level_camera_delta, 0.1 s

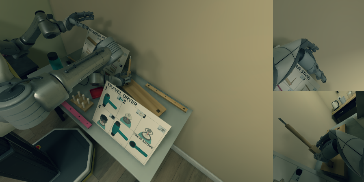R 19 729 715, 63 20 75, 77 -5 -64, 18, tips 16 33 134, 25 67 135, 6 65 135, -11 46 60. L -239 430 851, 100 -3 -7, -6 13 -99, 104, tips 9 10 133, 25 -112 135, 7 -113 135, -11 -113 131. Base. Camera 861, 9 78 62, 99 -11 0

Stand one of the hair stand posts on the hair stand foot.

R500503500500500500485t496514496i500495498m500491496r500500500 L500500500500500500500
